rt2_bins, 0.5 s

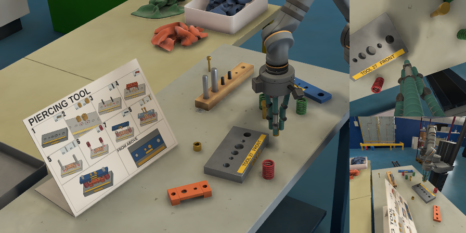R 352 225 73, 0 0 -100, 38 -92 0, 18. Base. Camera -315 1513 1081, 53 -65 -55, -80 -59 -8

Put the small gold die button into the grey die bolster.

0 159 185 132 128 128 195 238 128 128 128
